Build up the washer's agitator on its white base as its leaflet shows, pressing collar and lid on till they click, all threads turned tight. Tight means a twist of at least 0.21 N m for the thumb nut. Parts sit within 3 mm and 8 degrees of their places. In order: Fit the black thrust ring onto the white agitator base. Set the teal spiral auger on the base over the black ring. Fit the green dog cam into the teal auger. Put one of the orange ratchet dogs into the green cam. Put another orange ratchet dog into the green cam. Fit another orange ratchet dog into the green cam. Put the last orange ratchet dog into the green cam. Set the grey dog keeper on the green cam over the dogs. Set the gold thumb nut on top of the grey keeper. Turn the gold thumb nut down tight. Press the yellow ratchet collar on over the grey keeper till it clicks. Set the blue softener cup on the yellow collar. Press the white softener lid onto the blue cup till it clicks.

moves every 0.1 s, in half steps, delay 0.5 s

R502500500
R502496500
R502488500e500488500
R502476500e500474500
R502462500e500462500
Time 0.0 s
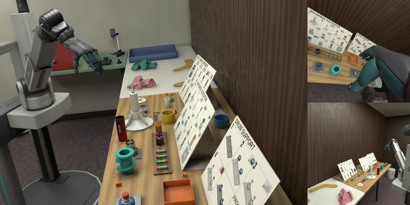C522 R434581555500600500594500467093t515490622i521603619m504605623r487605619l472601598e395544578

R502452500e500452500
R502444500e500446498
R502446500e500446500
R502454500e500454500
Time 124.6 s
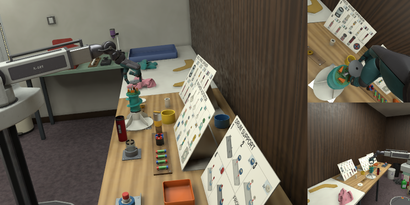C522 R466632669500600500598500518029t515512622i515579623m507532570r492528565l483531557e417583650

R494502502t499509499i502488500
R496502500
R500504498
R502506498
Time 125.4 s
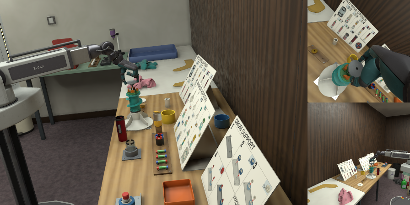C522 R462633671498600500598501519029t514511622i516579623m507532570r492528565l483531557e414584651

R502510498t501510498
R502510496
R500508498
R500508498t502509499i500488499
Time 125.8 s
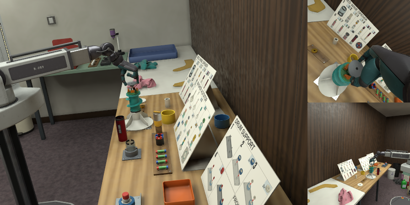C522 R462635671499600500598501519029t514511622i516579623m507532570r492528565l483531557e414585651

R502508498
R502510496
R502510496
R500510498
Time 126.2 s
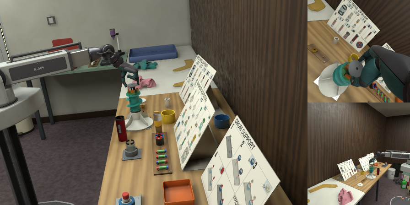C522 R462637671498600500598502519029t514512622i516579623m507532570r492528565l483531557e414587651

R500508498
R500508498
R502508498
R502506498
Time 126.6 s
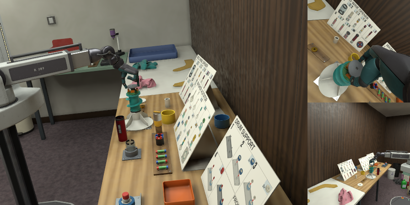C522 R462639671499600500598501519029t515511622i515579623m507532570r492528565l483531557e414589651

R502504498
hold
R502500498
hold
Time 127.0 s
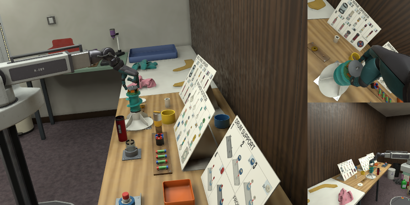C522 R462641671498600500598502519029t515511622i515579623m507532570r492528565l483531557e414590651

hold
hold
hold
hold
hold
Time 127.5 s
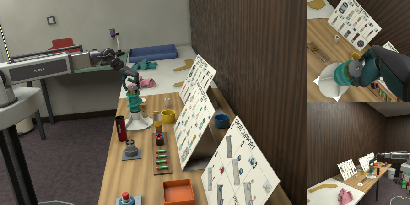C522 R462642671498600500598501519029t515511622i515579623m507532570r492528565l483531557e414591651

Rt500507499i501492500
Rt500502500i500498500r500500499
Rt500499500i500501500r500500499l500500499
Rr499500500l499500500
Rt500499500r499500500l500500501
Rt500499500i500501500r500500501l501500501
Rt500496500i500503500r501500500l501500500
Rt500494499i500508499m500501506r500500503l501500504
Rt500496499i500506499m500502509l500500505
Rt500500499m500503510r499502507l500501510
R500496496t500502500m499503509r500502506l499501506
R500480496m499502507r500501505l500500503
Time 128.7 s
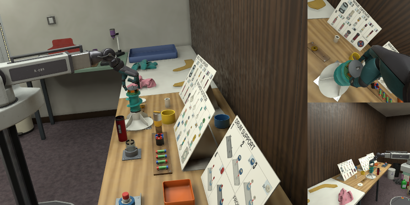C522 R462642671498600500598502519033t515509623i515582623m507532570r492528565l483531557e414591651

R502464498m500501505r500501503l500501502
R502460498m500501503r500501504l500501505
R500466498l500501505
R500480496
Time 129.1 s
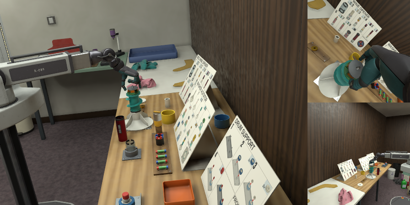C522 R462642671498600500598502519041t515505622i515588622m507534580r491529572l482531564e414591651

R502492496
hold
R502500498
hold
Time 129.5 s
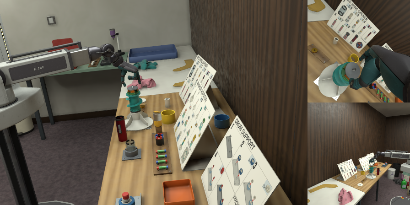C522 R462635671499600500598501519041t515506622i515588622m506536586r492531577l482532568e414586651

Rt500498500i502503500m500502505
Rt500493501i504508499m499515522
Rt500487501i506512498m499539534
Rt500486500i506512497m500558529
Rm501553514
Ri503504499
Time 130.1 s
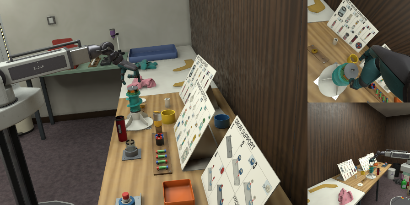C522 R462634671498600500598502519041t515506622i515588622m506536586r492531578l482532570e414584651

Rm501513499
Ri501500500
R502496500t500502500i500498501m500498500
R502484510500498500500t500506500i500495502m500493500
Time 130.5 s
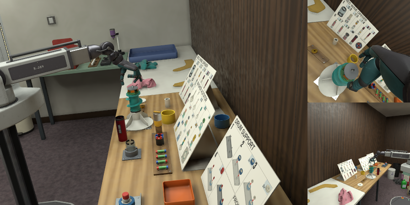C522 R462634671498600500598501519077t515494623i521600620m505572621r492531578l482532570e414584651

R502480524500494500500t500509500i500492502m500490500
R507512548500490500500t500510500i500491503m500489500
R509552572500486500500t500510500i500491502m500489500
R511572586502484500500t500511500i500493502m500489500
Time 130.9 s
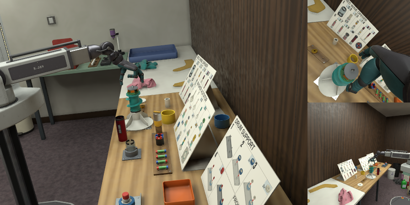C522 R462634671498600500598501519093t515490622i524604619m506604623r492531578l482532570e414584651

R511576588502484500500t500510500i500492501m500489500
R511578590502482498500t500509500i500491501m500489500
R509580592502482498500t500507500i500489500m500495500
R509580590502482498500t500505500i500491500m500496500
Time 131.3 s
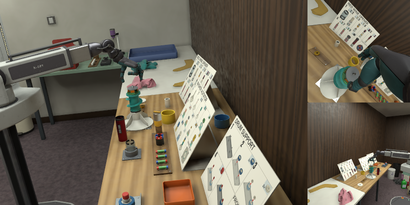C522 R463633677499600500597501522081t515499622i523596621m506595623r492531578l482532570e415583655

R511578590502484500500t500505500
R511582586502484500500t500499500i500499500m500498500
R509588578502484498500t499500500i500499500
R507592558502488498500t500502500
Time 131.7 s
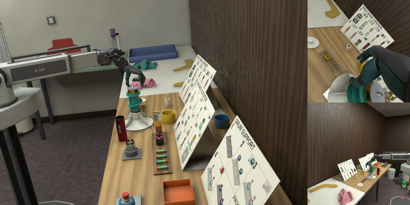C522 R465649696499600500594501534057t515511622i523585623m506581623r492531578l482532570e420596670

R504590536502494500500t500501500i500498500m500498500
R502570516t500506498i500496499m500496499r500500497l501500499
R500548504502498500500t500502500i501500500m501500500r500500499l500500501
R500524498i500501500m500502500
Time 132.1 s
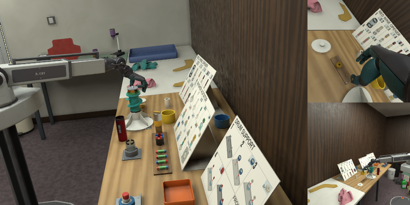C522 R467666715499600499589501545045t515517622i523577623m506577623r492531578l482532570e425611685

Rr500500501
hold
hold
R500510502
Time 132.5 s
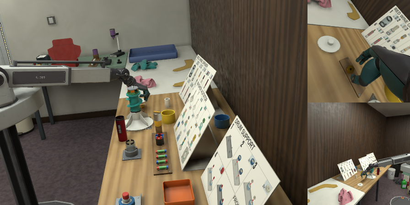C522 R468684725500600500586501550042t515518622i523575623m506575623r492531578l482532570e427627692

R498522506
R500526504
R500524500
hold
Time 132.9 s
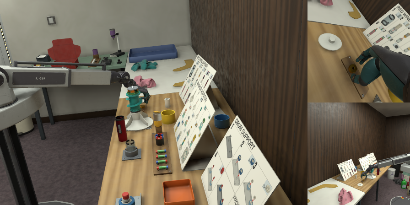C522 R467687725500600500586500551042t515519622i523576623m506576623r492531578l482532570e427630692

hold
R502498498
Rt500505500i500496500m500497500
Rt500506500i500495500m500495500
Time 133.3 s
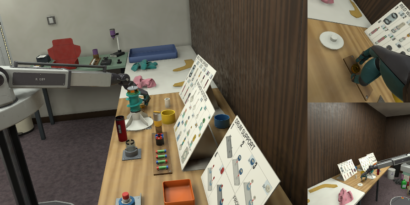C522 R467691726500600500586500551042t515519622i523576623m506577623r492531579l482532571e427633693

Rt500506500i500495500
Rt500505500i500495500m500495500
Rt500505500i500495500m500495500
Rt500505500i500495500m500495500
Rt500500499i500494500m500495500
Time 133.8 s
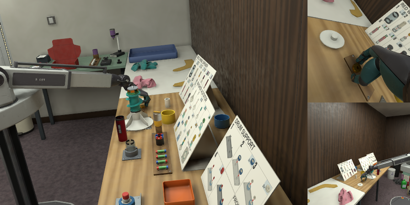C522 R467692726500600500586500551040t515520622i523575623m506576623r492531579l482532571e427634693

Rt500500499i500499500m500498500
R500500498t500507498i500497499m500499499r500500499l501500500
Rt501513497i499496499m500498499r500499496l501500497
Rt501516495i499494498m500496498l502499496
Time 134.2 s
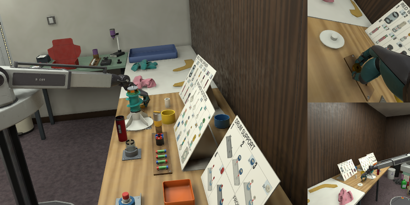C522 R467692726500600500586500551027t515527622i523568623m506569623r492531579l482532571e427634693

Rt502514496i499493498m500494498r500499496
Rt502512497r500499496l502499496
Ri499492499r500499496l501499496
Rr500499496l501499496
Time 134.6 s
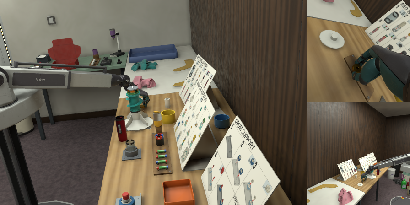C522 R467692726500600500586500551025t515527622i524566623m506567623r492531578l482532570e427634693

Rt501512496r500499496l501499496
Rr500499496l501500497
R502488498r500499496
R502470498r500499496l500501498
